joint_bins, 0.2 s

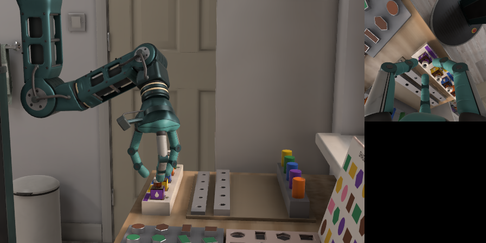R joints 8 -8 124 -35 -95 -126, 339 -98 89, 0 0 -100, -33 95 0, 37, tips 0 -27 153, 23 13 153, -24 14 153. Torso joints 704. Base. Camera 471 -1232 422, -7 98 -19, 100 7 0

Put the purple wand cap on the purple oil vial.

128 130 133 128 123 123 64 128 128 128 128 128 128 128 128 128 128 128 128 128
